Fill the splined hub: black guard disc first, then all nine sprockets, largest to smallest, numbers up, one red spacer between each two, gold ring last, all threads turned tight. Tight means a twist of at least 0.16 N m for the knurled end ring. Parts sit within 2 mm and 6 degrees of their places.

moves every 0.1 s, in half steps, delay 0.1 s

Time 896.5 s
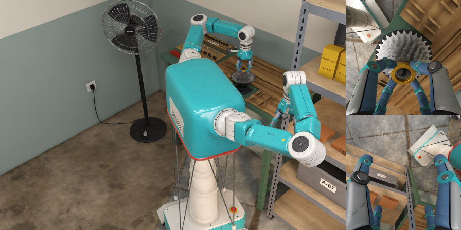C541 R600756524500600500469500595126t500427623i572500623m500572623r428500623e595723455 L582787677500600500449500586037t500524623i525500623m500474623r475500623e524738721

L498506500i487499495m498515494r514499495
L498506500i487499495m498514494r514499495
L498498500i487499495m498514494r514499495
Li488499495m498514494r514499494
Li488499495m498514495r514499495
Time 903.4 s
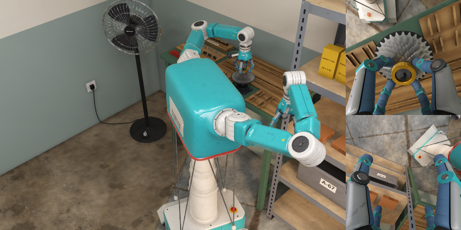C541 R600756524500600500470500595126t500427623i572500623m500572623r428500623e595723455 L581788677500600500409500542048t500531624i531500623m500470623r470500623e525747721

L500498500500384500500
L500496500500382500500
L498496500500382500500e498490502
L498498500500382500500
L498498500500382500500
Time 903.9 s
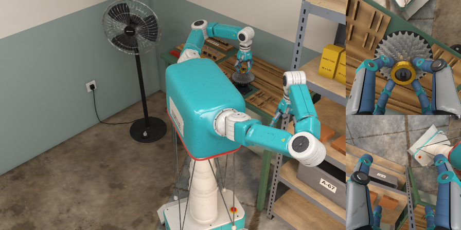C541 R600756524500600500470500595126t500427623i572500623m500572623r428500623e595723455 L581788677500600500413500451048t500531624i531500623m500469623r470500623e525745721

L500498500500382498500
L500496500500382498500
L498496498500382500500e498490500
L498498498500382500500
L498498500500380500500
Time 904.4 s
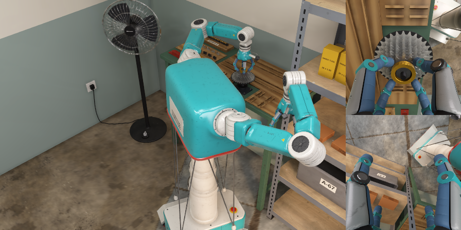C541 R600756524500600500469500595126t500427623i572500623m500572623r428500623e595723455 L581788677500600500513500401048t500531624i531500623m500469623r470500623e524743721

L500498500500380500500
L500496500500382500500
L500496498500382498500
L498498500500382498500e494488500
L498498500500382500500
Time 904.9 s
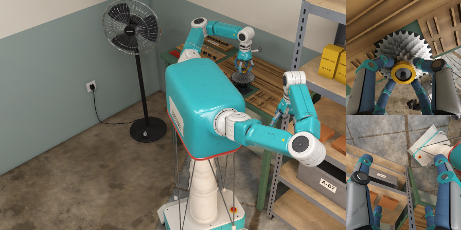C541 R600756524500600500469500595126t500427623i572500623m500572623r428500623e595723455 L581788677500600500590500456048t500531624i531500623m500469623r470500623e524742721

L498496500500382500500
L500496498500380500500
L498498500500380500500
L498498500500382500500
L498498500500382498500t500494500i495500500m500506500r505500500
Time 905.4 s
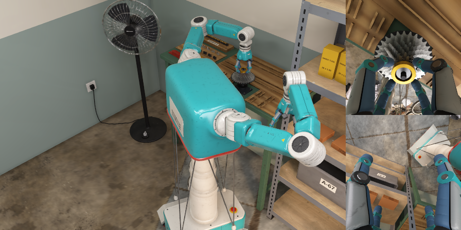C541 R600756524500600500470500595126t500427623i572500623m500572623r428500623e595723455 L581788677500600500581500559048t500531624i531500623m500469623r470500623e524740721

L500498498500382498500
L500496498500392500500t500494500i495500500r505500500e498486500
L498496500498434500500t500497499i496500499m500505499r504500499
L498498500500476500500t500493497i491500497m500509496r509500497
Lt500490496i487500495m500514494r513500495
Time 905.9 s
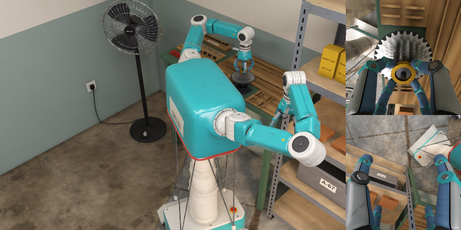C541 R600756524500600500469500595126t500427623i572500623m500572623r428500623e595723455 L581788677500600500501500600040t500527624i527500624m500473624r473500623e523738721

Lt500491497i489500496m500512495
L498496500500512500500t500491496i488500495m500513495r513500495
L498496500500554500500
L498496500500594500500
L498496500500614500500
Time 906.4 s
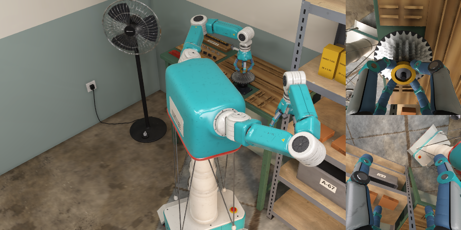C541 R600756524500600500469500595126t500427623i572500623m500572623r428500623e595723455 L581788677500600500516500599037t500525623i525500623m500475623r475500623e524739721

L498496500500618500500
L498496500500618500500
L498496500500620500500
L498496500502620500500
L498496498502620500500
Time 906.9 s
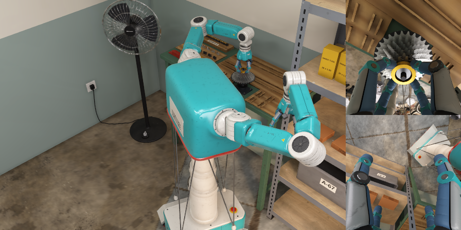C541 R600756524500600500470500595126t500427623i572500623m500572623r428500623e595723455 L581788677500600500597500523037t500525623i525500623m500475623r474500623e524741721

L498496498500618500500
L498496500500618500500
L498496500500620500500e500502500
L498496500500620500500
L498496500500620500500
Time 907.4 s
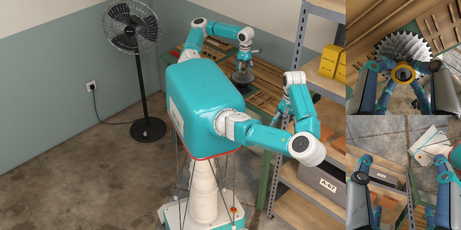C541 R600756524500600500469500595126t500427623i572500623m500572623r428500623e595722455 L581788677500600500565500424037t500525623i525500623m500475623r475500623e524743721

L498496500500618500500
L498496498500618500500
L498496498500620500500
L498496500500620500500e498502500
L498496500500618500500
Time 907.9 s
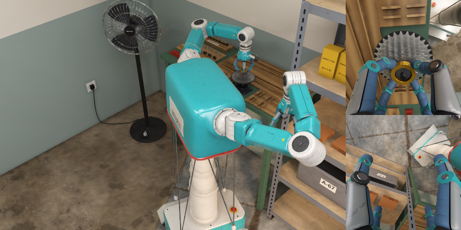C541 R600756524500600500469500595126t500427623i572500623m500572623r428500623e595723455 L581788677500600500463500407037t500525623i525500623m500475623r475500623e524745721

L498496498500618500500
L498496498500620500500t500493498i490500497m500511496r510500497
L498496500500620500500t500494498i492500497m500509497r508500497
L498496500500618500500t500496499i494500498m500506498r506500498
L498496498500618500500t500499499i498500499m500502499r502500499e498500502
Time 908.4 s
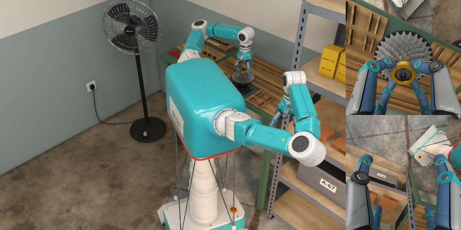C541 R600756524500600500470500595126t500427623i572500623m500572623r428500623e595723455 L581788677500600500402500479037t500526623i526500623m500475623r475500623e525746721

L498498498500608500500t500501500i501500500m500499500r499500500
L498498500500566500500t500502500i502500500m500498500r498500500
L498496500500524500500t500503500i503500500m500497500r497500500
hold
Lm500498500
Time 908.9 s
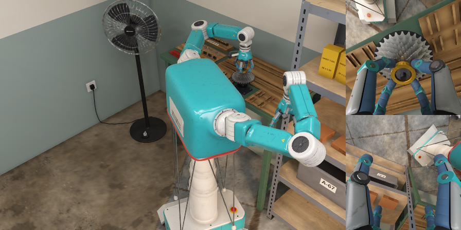C541 R600756524500600500469500595126t500427623i572500623m500572623r428500623e595723455 L581788677500600500413500549042t500528623i528500623m500472623r472500623e525747721

L498498500500488500500t500501500m500498500
L498498500500446500500t500501500i501500500r499500500
L498498498500404500500i501500500r499500500
L500498498500386500500
L500498500500382500500i501500500
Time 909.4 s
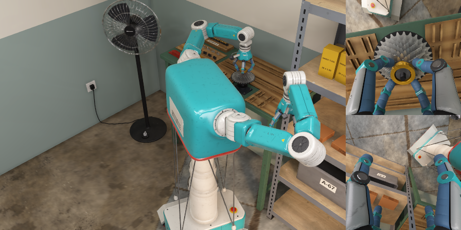C541 R600756524500600500469500595126t500427623i572500623m500572623r428500623e595723455 L581788677500600500401500515047t500530623i530500623m500470623r470500623e525746721

L500498500500380498500
L498496500500380498500
L498496500500382500500
L498498500500382500500e500486498
L500498498500380500500
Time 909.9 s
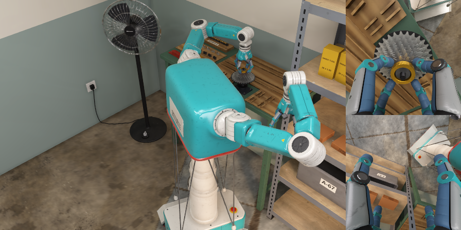C541 R600756524500600500469500595126t500427623i572500623m500572623r428500623e595723455 L581788677500600500450500413047t500530623i530500623m500469623r470500623e524744721

L500498498500380500500
L498498500500382500500
L498498500500382498500
L498496500500380498500
L498496500500380500500
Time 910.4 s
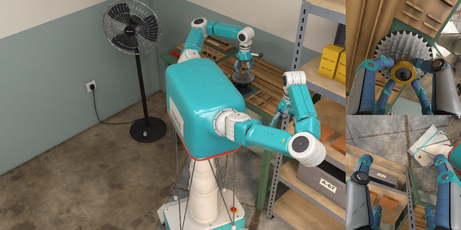C541 R600756524500600500469500595126t500427623i572500623m500572623r428500623e595723455 L581788677500600500544500410047t500530623i530500623m500469623r470500623e524743721

L500498500500382500500
L500498500500382500500
L500498500500382498500e496488500
L498496500500380498500
L498496498500380500500
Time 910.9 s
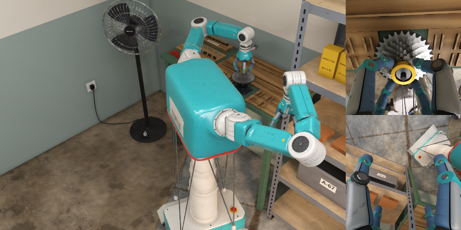C541 R600756524500600500470500595126t500427623i572500623m500572623r428500623e595723455 L581788677500600500600500509047t500530623i530500623m500469623r470500623e524741721

L498498498498382500500
L500498500500382500500
L498498500500380500500t500496500i496500500m500505500r505500500
L498498498500380500500
L498498498500392500500t500496500i496500500m500505500
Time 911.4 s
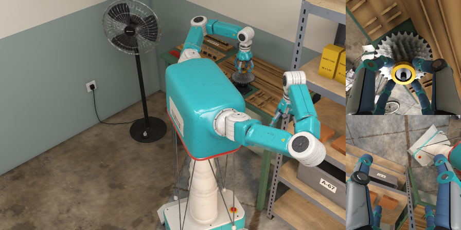C541 R600756524500600500470500595126t500427623i572500623m500572623r428500623e595723455 L581788677500600500538500593044t500528623i529500623m500471623r471500623e524740721

L498498500500434500500t500499500i499500500m500501500r501500500
Lt500497499i495500499m500505498r506500498
Lt500493498i491500497m500510496r510500496
Lt500491497i488500496m500513495r513500495
L500496500500510500500t500492497
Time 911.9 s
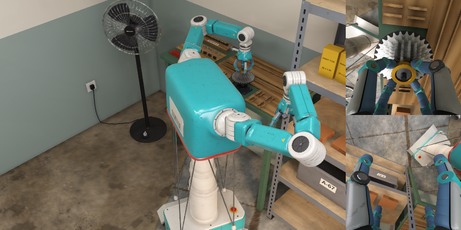C541 R600756524500600500470500595126t500427623i572500623m500572623r428500623e595723455 L581788677500600500499500600038t500526623i525500622m500475623r474500623e524740721

L498496500500552500500i490500496
L498496500500596500500t500496499i494500498m500507498r508500498e498496500
L498496500500616500500
L498496500500618500500t500495498i493500498m500509497r509500497
L498498498500618500500t500495498i494500498m500508497r508500497
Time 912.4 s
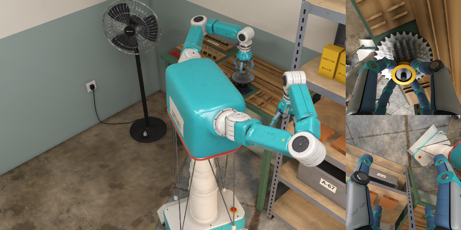C541 R600756524500600500469500595126t500427623i572500623m500572623r428500623e595723455 L581788677500600500554500584038t500526623i525500622m500475623r474500623e524739721

L500498498500620500500
L498496498500620500500
L498496500500620500500i493500497r508500497
L498498500500620500500t500494498i492500497m500509497r510500497
L498496498500618500500t500493497i490500496m500510496r511500496
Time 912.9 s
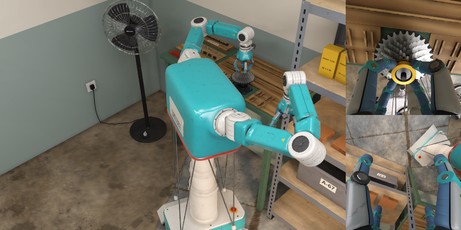C541 R600756524500600500469500595126t500427623i572500623m500572623r428500623e595723455 L581788677500600500598500480037t500526623i525500622m500475623r474500623e524742721

L498496498500618500500t500492497m500511496r512500496
L498498500500620500500r511500496e498498500
L498496498500620500500
L498496498500618500500
L498498500500620500500
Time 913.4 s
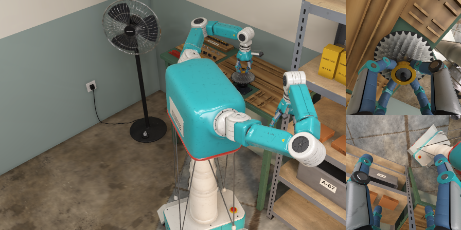C541 R600756524500600500470500595126t500427623i572500623m500572623r428500623e595723455 L581788677500600500538500408037t500525622i525500622m500475623r475500622e524743721

L498496500500620500500
L498496498500620500500
L498498500500620500500
L498498500500620500500
L498496500500618500500
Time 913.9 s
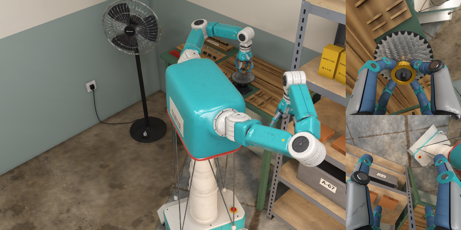C541 R600756524500600500469500595126t500427623i572500623m500572623r428500623e595723455 L581789677500600500427500431037t500525622i525500622m500475622r475500622e525746721

L498496500500618500500e500500500
L498498500500620500500t500495498i493500497m500508497r508500497
L498498500502620500500t500499499i498500499m500502499r502500499
L498496500500608500500t500501500i501500500m500499500r499500500
L498496500500566500500t500502500i502500500m500498500r498500500
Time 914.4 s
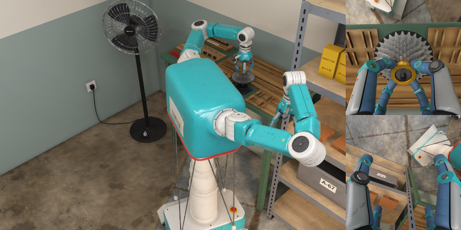C541 R600756524500600500469500595126t500427623i572500623m500572623r428500623e595723455 L581789677500600500402500522038t500526622i526500622m500474623r474500623e525746721

Lt500503500i503500500m500497500r497500500
L498498498m500498500r498500500
Li501500500
Li501500500m500499500r499500500
Lt500501500m500499500r498500500
L498498500500470500500t500501501i502500501
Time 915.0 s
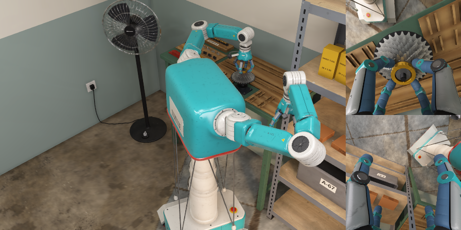C541 R600756524500600500470500595126t500427623i572500623m500572623r428500623e595723455 L581788677500600500413500549045t500529622i529500622m500471623r471500623e525747721

L498498500500424500500m500499501
L500496500500392500500
L500496500500382498500m500499500
L498498500500380498500e496490502
L498498500500382500500
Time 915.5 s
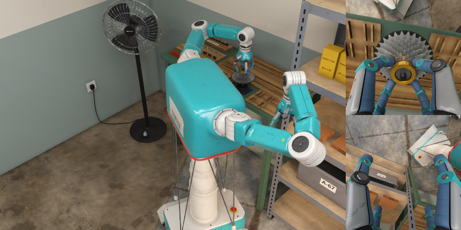C541 R600756524500600500470500595126t500427623i572500623m500572623r428500623e595723455 L581788677500600500404500472047t500530623i530500623m500470623r470500623e524746721

L498496498500382500500
L500498498500382500500
L500498500500382498500
L498498500500382498500
L498496500498380500500e494486500
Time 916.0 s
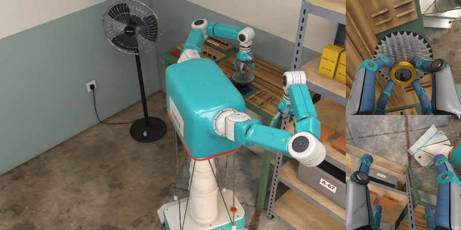C541 R600756524500600500470500595126t500427623i572500623m500572623r428500623e595723455 L581788677500600500480500402047t500530623i530500623m500469623r470500623e524744721

L498498500498380500500
L500496500500380498500
L498496500500382500500
L498498500500382500500
L500498498500382500500
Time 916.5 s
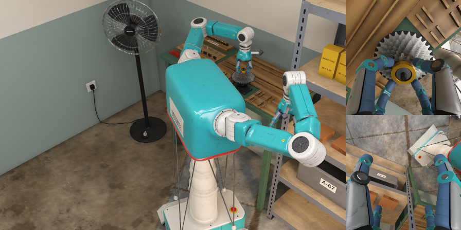C541 R600756524500600500469500595126t500427623i572500623m500572623r428500623e595723455 L581788677500600500571500429047t500530623i530500623m500469623r470500623e524742721

L500498498500382500500
L498498500500382500500
L498498500500380500500
L498496498500380500500
L500496498500382500500e498486500
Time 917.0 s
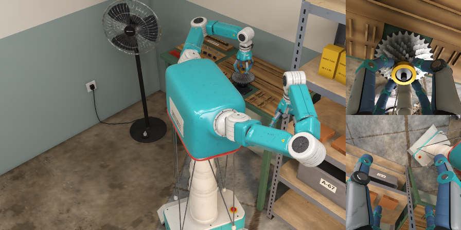C541 R600756524500600500469500595126t500427623i572500623m500572623r428500623e595723455 L581789677500600500591500540047t500530623i530500623m500469623r470500623e524741721

L500498500500382500500t500499500i499500500
L498498500500382500500t500495500i495500500m500505500r504500500
L498498500500382500500t500495500
L498498500500412498500t500495500i495500500
L498498500500458500500t500500499m500504500r504500500
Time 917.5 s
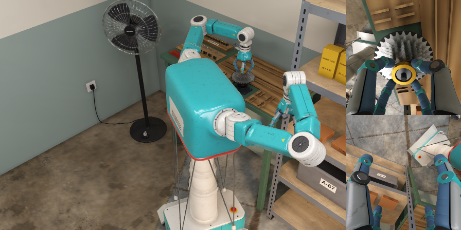C541 R600756524500600500469500595126t500427623i572500623m500572623r428500623e595723455 L581788677500600500509500600041t500527624i527500623m500473623r472500623e523739721

Lt500496498i495500498m500505498r504500499
Lt500493497i491500496m500510496r509500497
Li492500497m500509497
L500496500500530498500t500493498i492500497m500509497r509500497
L500496498500576498500t500493498i491500497m500510497r510500497
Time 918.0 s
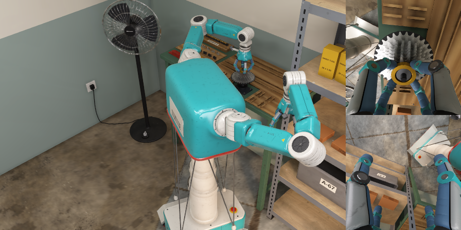C541 R600756524500600500470500595126t500427623i572500623m500572623r428500623e595723455 L581789677500600500508500600037t500525623i525500622m500474623r474500623e523739721

L500496498500608500500
L500496498502618500500m500510496
L498496498502618500500
L498496498500618500500t500492497i490500496m500511496r510500496
L498496498500620502500t500491497i489500496r511500496
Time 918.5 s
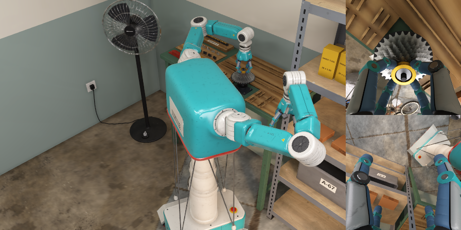C541 R600756524500600500470500595126t500427623i572500623m500572623r428500623e595723455 L581789677500600500584500554037t500525623i525500623m500475622r474500623e524741721

L498496498500620500500m500511496e500502500
L498496498500620500500
L498496498500618500500
L498496498500618500500
L498496498500618500500
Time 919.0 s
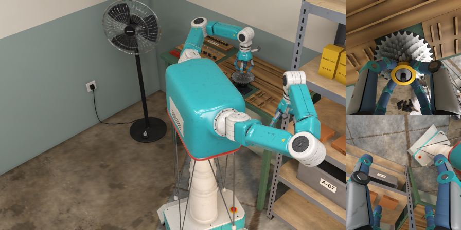C541 R600756524500600500470500595126t500427623i572500623m500572623r428500623e595723455 L581789677500600500587500450037t500525623i525500623m500475623r474500622e524742721

L496496498502620500500
L496496498502618500500e500502500
L496496500500618500500
L496496500500620500500
L498496500500620500500
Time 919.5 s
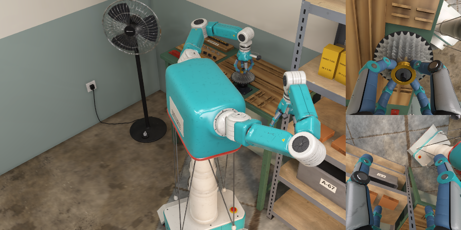C541 R600756524500600500469500595126t500427623i572500623m500572623r428500623e595723455 L581789677501600500485500401037t500525623i525500623m500475623r474500622e524744721

L498496500502618502500
L496496500502618500500
L498496500500618500500e498500502
L498496500500620500500
L498496500502620500500t500492497
